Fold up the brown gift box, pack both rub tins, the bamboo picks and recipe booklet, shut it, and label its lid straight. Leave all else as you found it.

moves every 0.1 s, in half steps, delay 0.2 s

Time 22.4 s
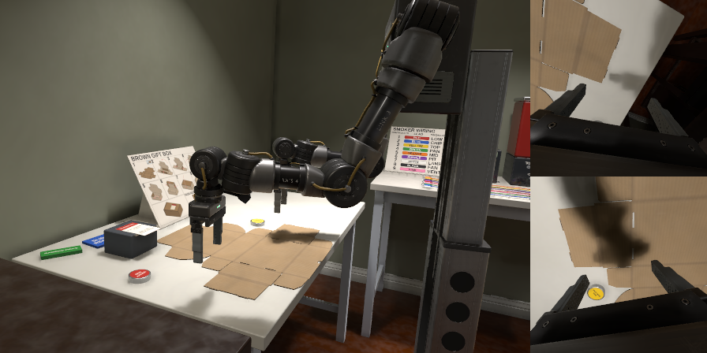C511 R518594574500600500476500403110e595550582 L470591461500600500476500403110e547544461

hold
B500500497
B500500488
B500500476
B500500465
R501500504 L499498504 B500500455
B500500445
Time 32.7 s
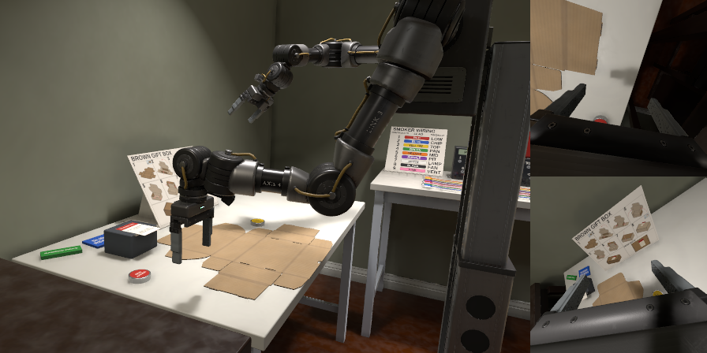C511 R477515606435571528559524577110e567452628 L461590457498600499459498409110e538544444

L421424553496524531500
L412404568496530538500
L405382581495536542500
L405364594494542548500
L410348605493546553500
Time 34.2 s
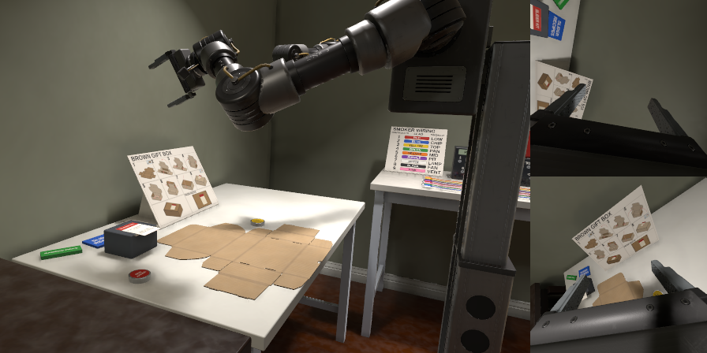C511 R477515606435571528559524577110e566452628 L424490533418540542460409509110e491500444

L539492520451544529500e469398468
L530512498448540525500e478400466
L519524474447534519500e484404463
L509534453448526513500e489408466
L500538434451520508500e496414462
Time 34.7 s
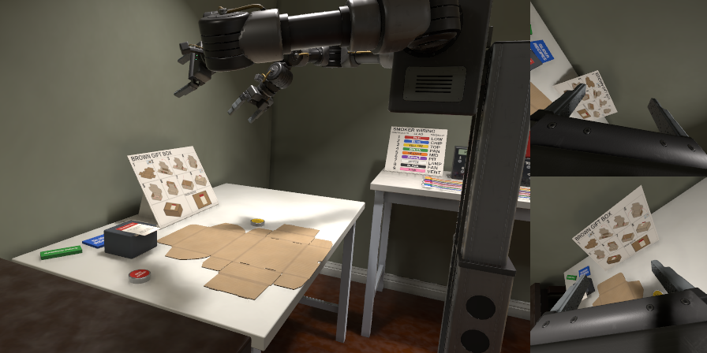C511 R477515606435571528559524577110e567452628 L435486540428540557501419558110e482472437

L494536422452514506500e501422465
L490532414455510501500e507428466
L487530411461506498500e509438465
L485524411467502497500e508446472
L488522417469500496500e511454473
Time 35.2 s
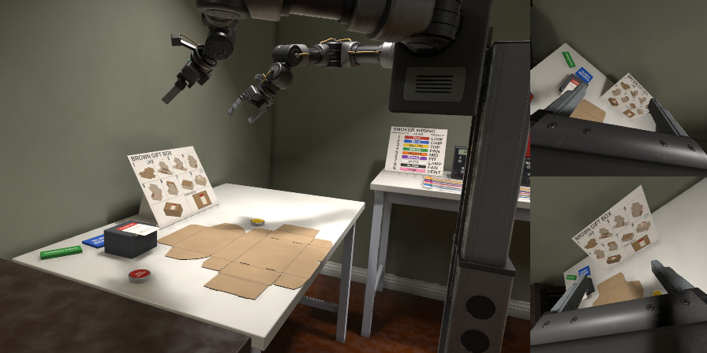C511 R477515606435571528559524577110e567452628 L434495520433558546516452586110e481451427

L493516426475500497500e510460478
L495512438481498496500e508468482
L496508452485498497500e506480489
L497504468489498498500e505486493
L498502482
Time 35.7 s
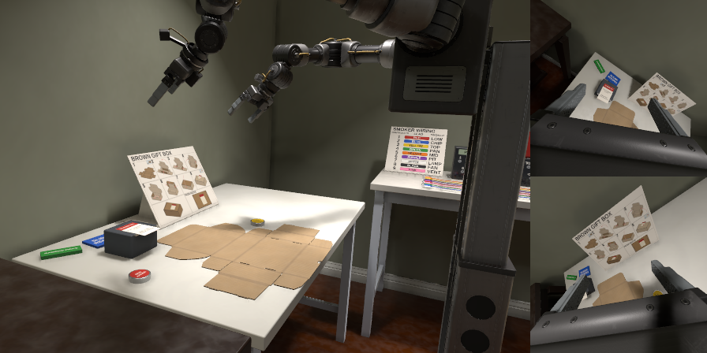C511 R477515606435571528559524577110e567452628 L431500500435569531515472595110e484439419

hold
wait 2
L500502500
R500508500e500508500 L500508500e500506502
R500520500e500520500 L500520500e500518502
R500532500e500532500 L500530500e500530502
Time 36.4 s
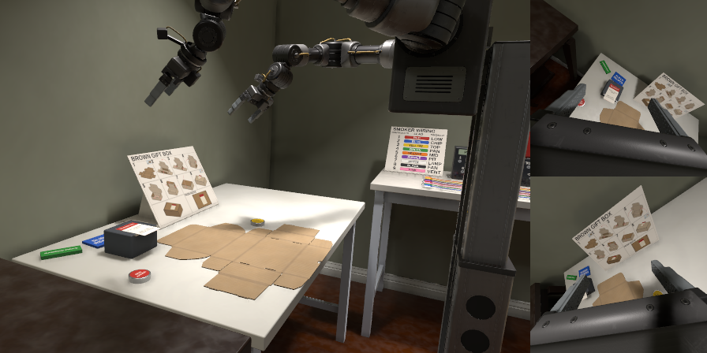C511 R477515606435571528559524577110e567452628 L431501497435570528515475596110e485437418

R500540500e500540500 L500540500e500540502
R500548500e500548500 L500550500e498548502
R500556500e500554500 L500558500e498554500
R500554500e500552500 L500554500e498552500
R500548500e500546500 L500544500e498546500
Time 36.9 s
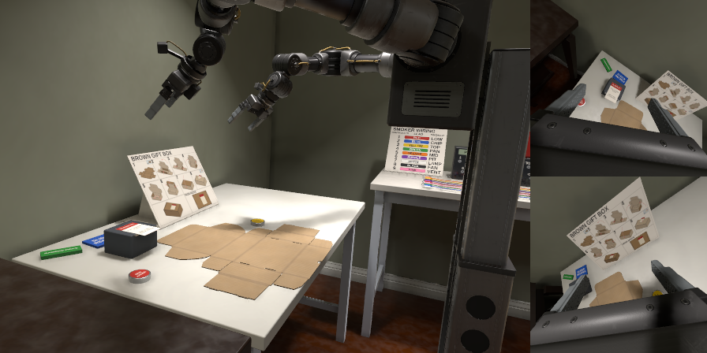C511 R477525606435571528559524577110e566461628 L431510497435570528514476596110e485446418

R502536500e500536500 L500532500e500536502
R502538500e500540500 L502538500e500540502
R502542500e500544500 L502544500e500544502
R500544500e500544500 L500544500e500546500
R500542500e500542500 L498542500e500544500
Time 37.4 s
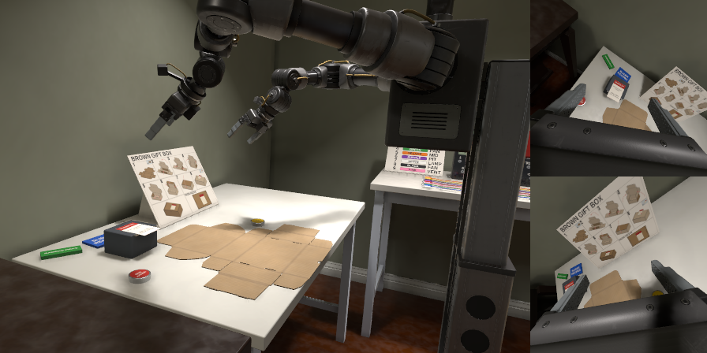C511 R477537606435571528559524577110e566473628 L431522497435570528514475596110e484458418

R500544500e500546500 L500546500e500544500
R500546500e500546500 L502546500e500546502
R500544500e500544500 L502542500e500544500
R500542500e500544500 L500542500e500544500
R500542500e500544500 L500542500e500542500
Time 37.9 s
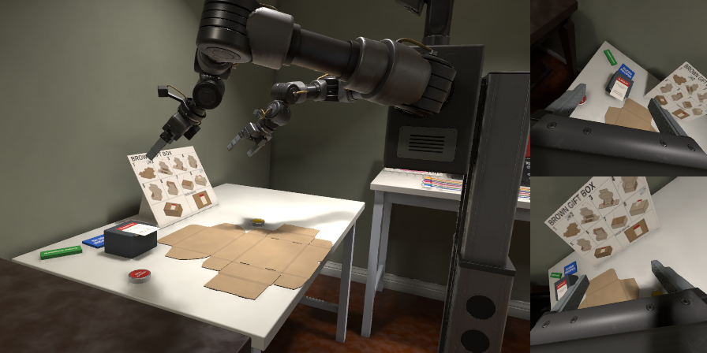C511 R477550606435571528559524577110e567485628 L431535497435570528514475596110e484471418

R502542500e500542500 L500542500e500542502
R502538500e500540500 L500538500e500540502
R500526500e500532500 L500526500e502532500
R500516500 L502514500e500520502
hold
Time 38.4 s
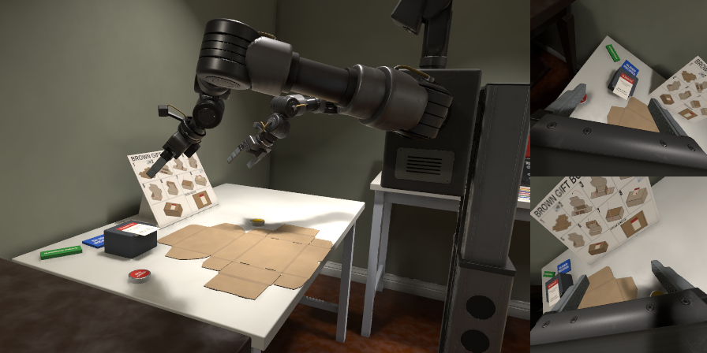C511 R477561606435571528559524577110e567497628 L431546497435570528514475596110e485482418

hold
hold
hold
hold
R518530490497494486483 L520540500491506488482
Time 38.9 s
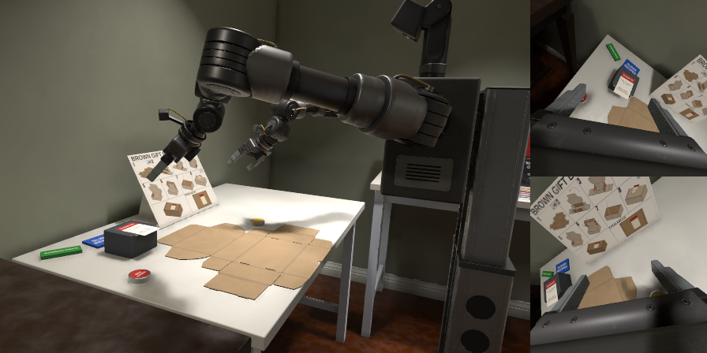C511 R477563606435571528559524577110e567500628 L431548497435570528514475596110e485485418

R539558482494488473465 L541578500482512475465
R547570480493486467500 L549594498482516471500
R547570482493486467460 L549592500482516471460
R547570482493486467468 L551592497482516471472
R547566482491486467465 L551588497482514471469
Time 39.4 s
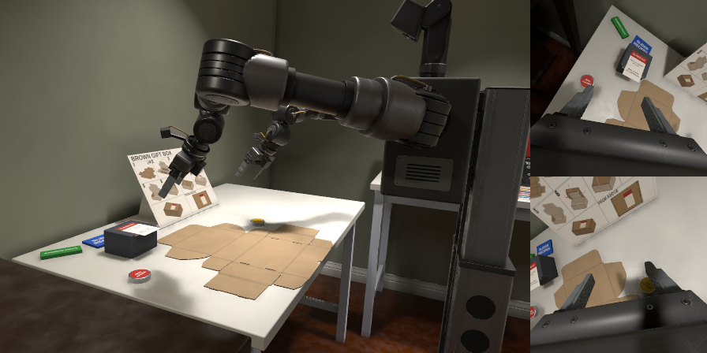C511 R485575603448583520557516581082e566502628 L439564497450583524520484597077e483489421

R549568479491486467500 L553590497480514472500e493530542
R547566482493488467476 L551588497480514472478e493532546
R549568481493488467500 L549588498482516471500e495540544
R549566479493486467481 L550590496482516471482e495542546
R549570481493486467500 L548590496482514473500
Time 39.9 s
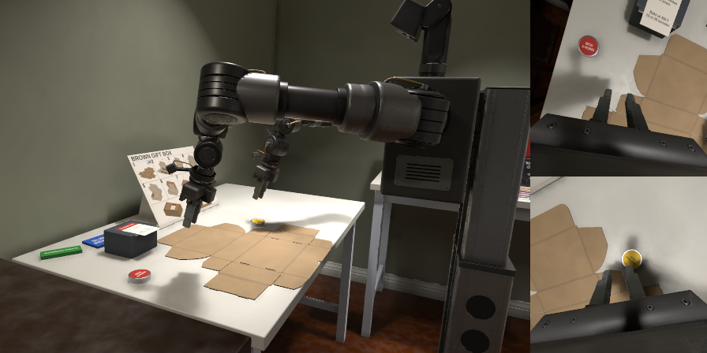C511 R498593598474596508549506587022e563508626 L453588496477596513530494595021e481498431

R545572482491488469492 L546590496482512473493
R534576487493492477500 L534588497488508480500
R517572492497494486500 L520578500494506489500
R507556496 L508560500
R502536498 L502540500
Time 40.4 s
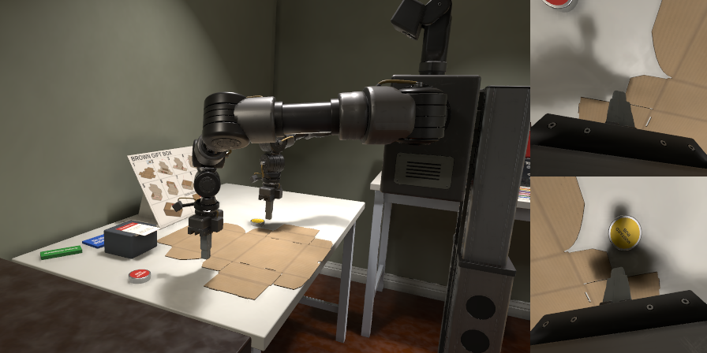C511 R509612593499600500541500591000e558517619 L464612495500600500540500592000e482511444

R502524500 L502526500
R500518500 L502518500
R500510500 L500510500
L500510500
hold
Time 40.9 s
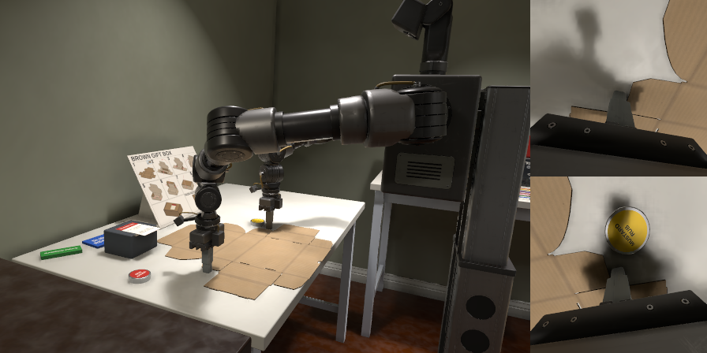C511 R509620593500600501540500592000e557523616 L464620495500600500540500591000e483518447

hold
R496506491 L504506509
R492500483 L508500517
R492482481 L508484519
R494462489 L506464511
R493452485 L507452515
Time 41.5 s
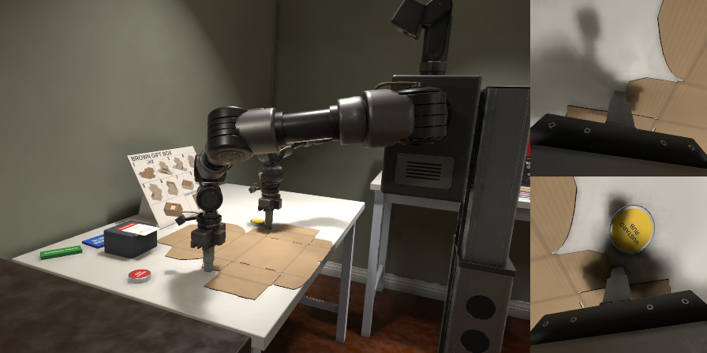C511 R508620591501600501540499592000e556523615 L465620497500600500541500591000e483518449

R491452477 L510452520
R488458472e486466491 L512458528
R485464466e483460485 L513462532
R482470463e479468480 L516468537
R481476459e476472474 L517474541
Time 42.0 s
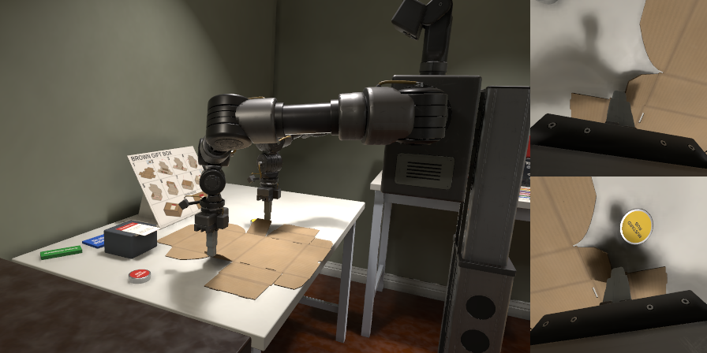C511 R507608587501600501540498592000e554516615 L467609501500600499540501592000e482512450

R480484455e475476470 L518484545
R480492453e479486470 L520492545
R478504454 L518502545
R480516455498500500500 L517508543
R481524459491500504500 L517520539507500496500
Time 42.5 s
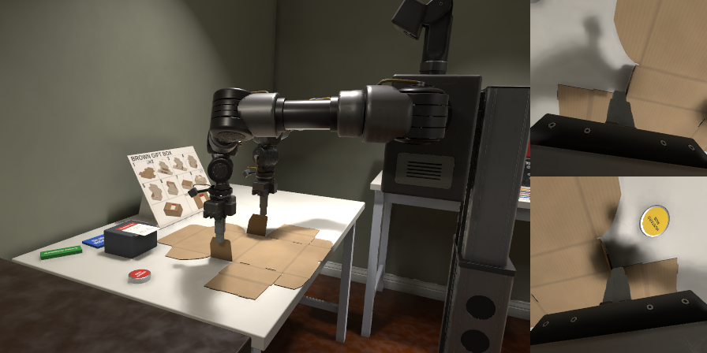C511 R502602577500600501540499591000e548508608 L472603511500600500540500591000e483508457

R483526461483500508500 L516526537517500492500
R484530464478500511500 L516532536524500489500
R485534466474500512500 L515534534526500488500
R486538470474500512500 L512538530527500490500
R489540476476500511500 L511540524525500491500
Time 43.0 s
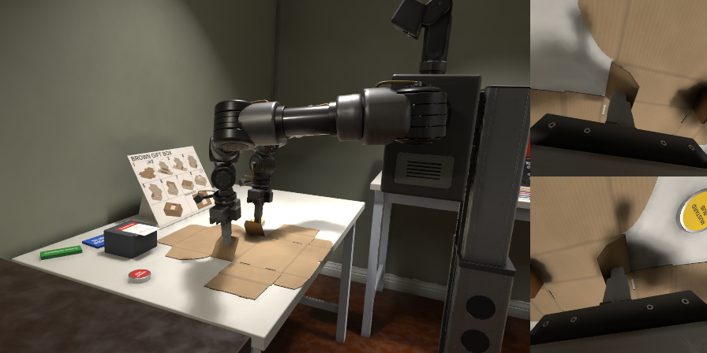C511 R497609566495599488540513591000e547515605 L476609522507599512540486591000e485514460

R495536485485500507500 L508536517515500493500
R496528489 L506528511505500497500
R497516495498500500500 L503516505
hold
R500506498
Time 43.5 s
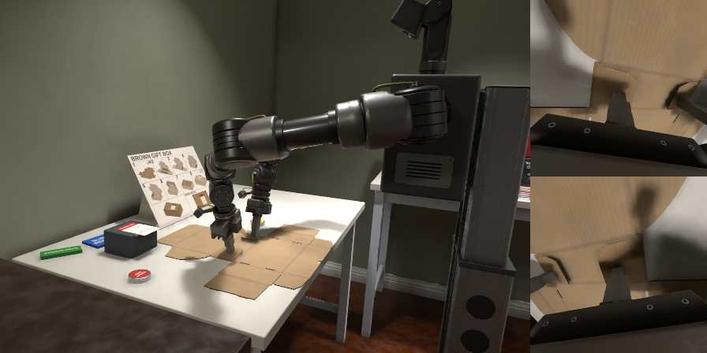C511 R495618562489596474539528588000e551525608 L478618527512596526539471588000e485524455

hold
hold
R502464502502500500500 L499464496498500500500
R506422507505500497500 L498422488494500501500
R519404514507500496500 L505404474493500504500
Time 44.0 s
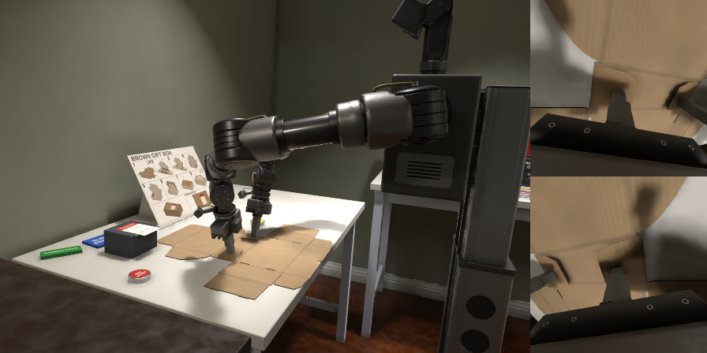C511 R496617562489596474539528588000e551525608 L478617526512596526539472588000e485524456

R542416514509500496500 L520416459491500504500
R570454514511500496500e522458534 L538454439489500504500e489458457
R593492515511500494500 L553492421489500504500
R603512515511500494500 L559514414489500504500
R603516513511500494500 L560516416489500504500
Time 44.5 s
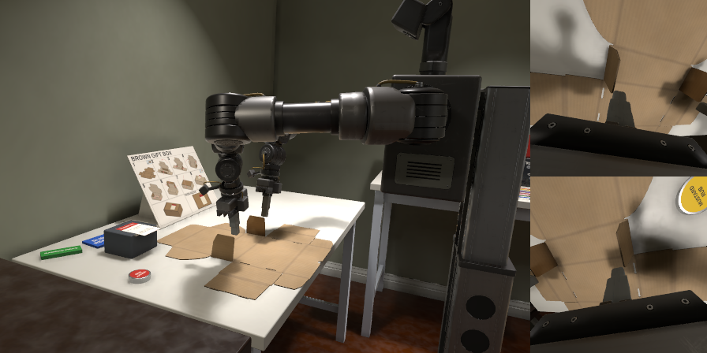C511 R507599565491598482539520590000e554512615 L484599516508598518540480590000e482511448

R605518513511500494500 L564516415488500502500
R603518513511500494500 L564516415488500502500
R603518513511500496500 L562518415489500504500
R603518513511500496500e517504515 L561518413489502504500e500504473
R603522511509498494500e505488505 L562520415489502504500
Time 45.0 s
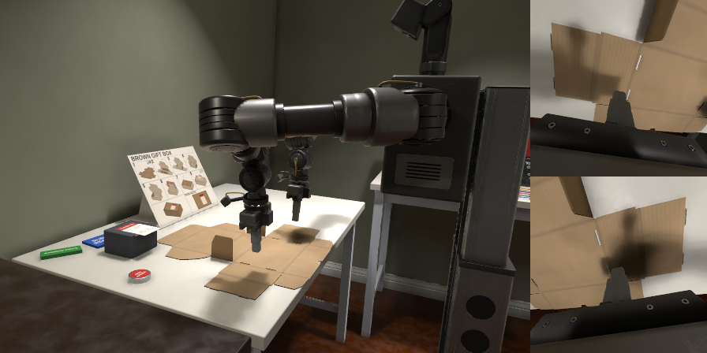C511 R534604568496600492540509591000e562513624 L500604493504600509540491591000e481512434

R594526511509500494500 L557524421489500504500e501512487
R569542508507500494500 L543542442e505526495
R540556506505500497500 L527558466496500501500
R515552503 L512552487
R504538501 L503538497498500498500
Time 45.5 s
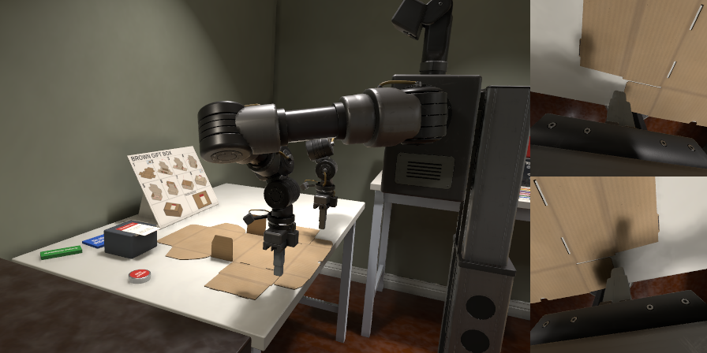C511 R557612571500600500540500592000e565516626 L514612474500600501541499591000e482516429

R502526500 L500526500
R502518500 L500520500
R500510500 L502510500
L500504500
hold
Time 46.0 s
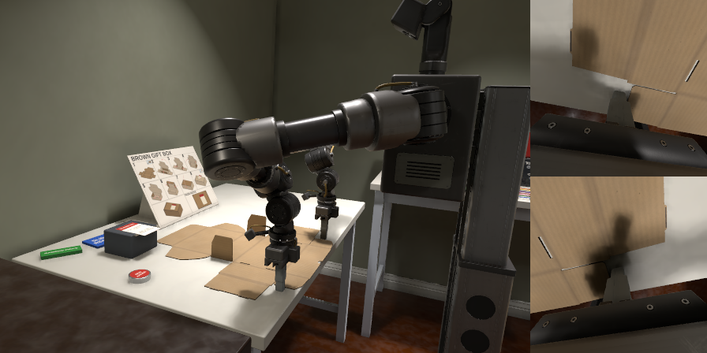C511 R559620571500600501540499592000e566524625 L515620473501600500540500591000e483524429

hold
R496504491 L504502509500500500500
R492498481 L508498517
R490482480 L508480517
R494462489 L504462509
R493452485 L507452515
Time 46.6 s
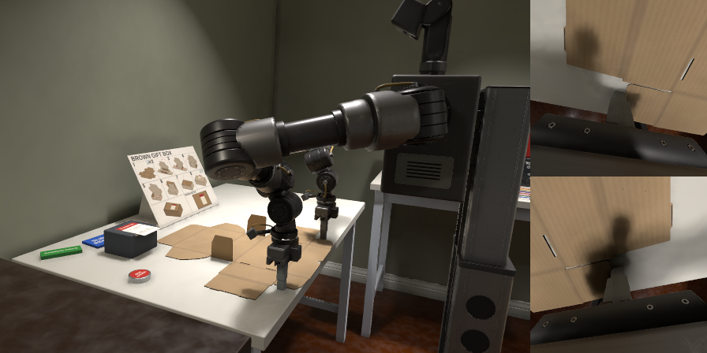C511 R558620569500600501540499592000e564524623 L516620475500600499540501591000e483524431

R493454479 L508454521
R488460472e472462481 L512458526
R485464468e465454471 L513464532e495456544
R482468463e462450463 L516468537e497452556
R481474459e463462461 L517474541e501464555
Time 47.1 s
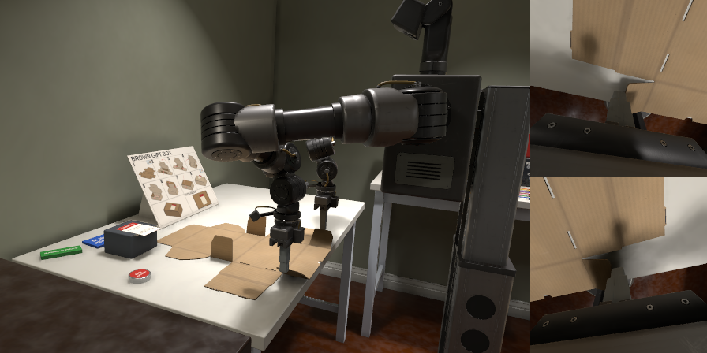C511 R556608566500600502540498591000e559516620 L518608478500600499540501591000e482516436

R481482457 L517482543e507480554
R481490457 L518490545
R481498457 L520502547
R481508459498500500500 L520514547
R482520463491500504500 L517530541509500496500
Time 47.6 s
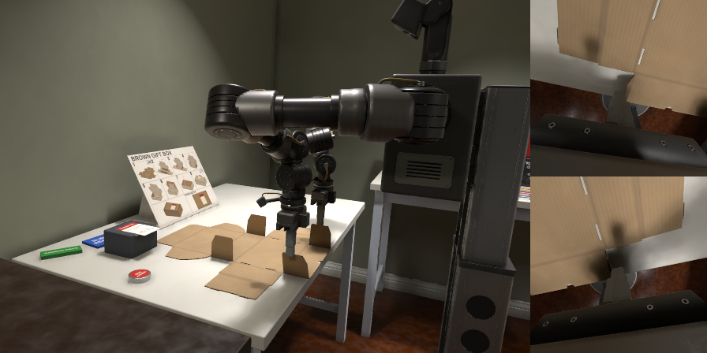C511 R551603555500600501540499592000e549507610 L522602488500600499540501591000e482507450

R480528463481500508500 L515532540519500492500
R484532463475500509500 L516530537524500489500
R486534464474500512500e540566543 L518532535526500488500e502568442
R488536470474500512500e548570545 L514536530526500488500e504570434
R489538476476500511500 L511538524525500491500
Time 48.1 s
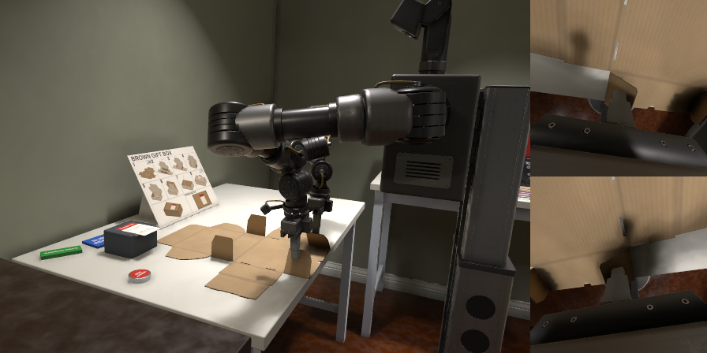C511 R547609544495599487540514591000e549515609 L527609499507599512540486591000e483516452

R492536483485500507500 L508536517515500495500
R496530491495500503500 L504530509
R499518496 L503518503502500500500
L500506502
hold
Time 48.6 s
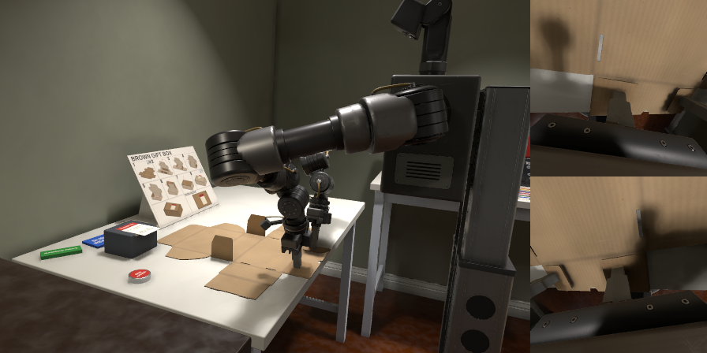C511 R545618540489596474538529588000e559530616 L529618504512596526539472588000e485530441

hold
R503462505502500498500 L499462496498500500500
R504418509505504497513 L496420491494498501510
R500406502507522494500 L493404487492486502509
R498426492508544488533 L497418484490472500525e489416527
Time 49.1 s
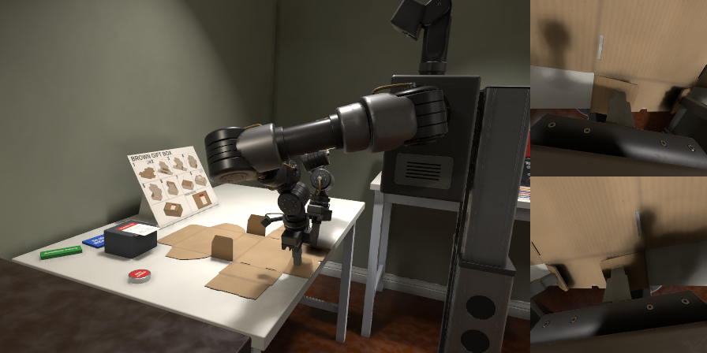C511 R545612540489596475539528588000e558528616 L529612504512596525539472588000e484528441

R494452483509564486500e446436440 L497444484489452498500e494432532
R492480479507576486526e449456431 L494474483487434497534
R489496476507582486500e454478426 L494490483487424497500
R488502474507582486525e459488431 L497494484489422496523
R492504473505580487500e464472426 L499496484489422496500
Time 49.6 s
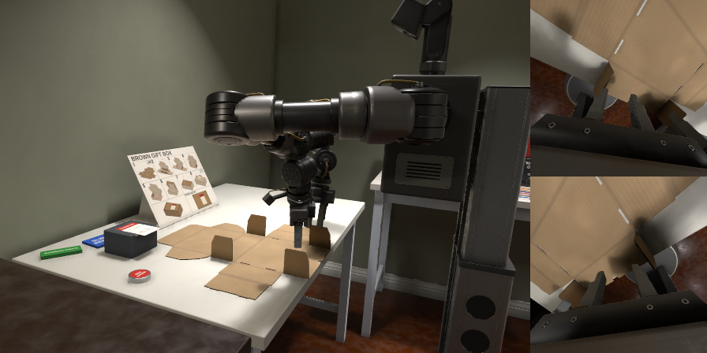C511 R544599537489599487580517558052e546510605 L527597499504598519499481598043e482510447

R492508473505582487526e469472429 L499498484489422496522
R489512470505582487500e475492438 L498500482489424496500e507466543
R488520464505578485522 L499502484489424496521e511460543
R486542454502562481500 L499510486489424496500e509482535
R487562448498544482504 L501524485489428496500e505510523
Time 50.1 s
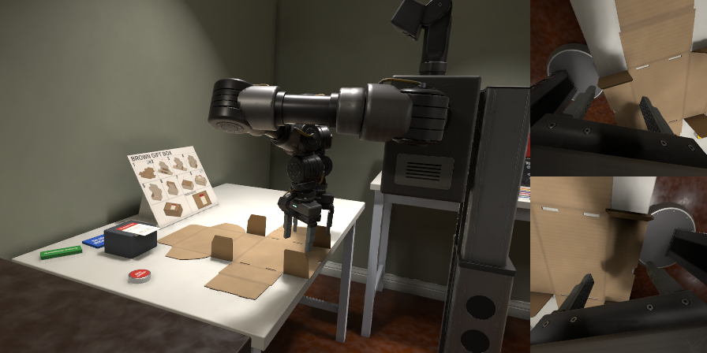C511 R541601529497600498599503486099e537506586 L527597495496600509433491574085e483503457

R489568457497524486500 L500550490493454497500
R492562473498506492500 L499570494498482498500
R496548489 L498564498
R499534496 L495542503
R502528500498500500500 L497520503
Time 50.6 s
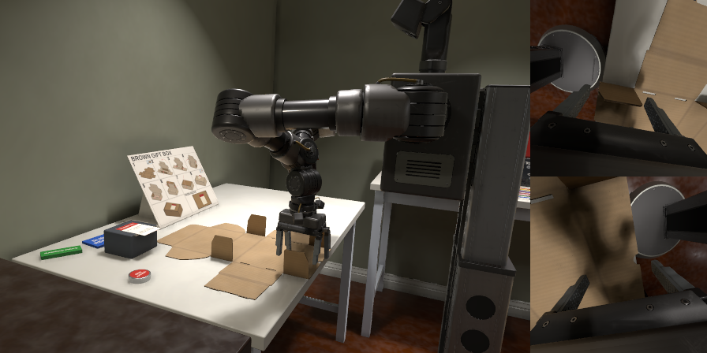C511 R538617519509600497591491460110e535519575 L527608492497600501408497540095e485509462

R502532500
R502532500
hold
hold
R504528501
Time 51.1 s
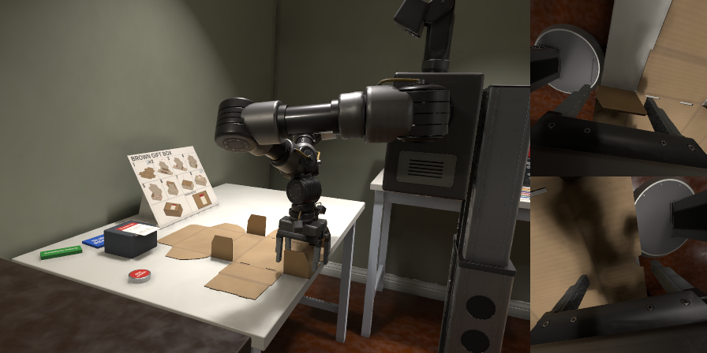C511 R537619519503600499591496460109e536522574 L527612493496600502409496540095e485514461

hold
hold
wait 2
L493502504
hold
L492502502
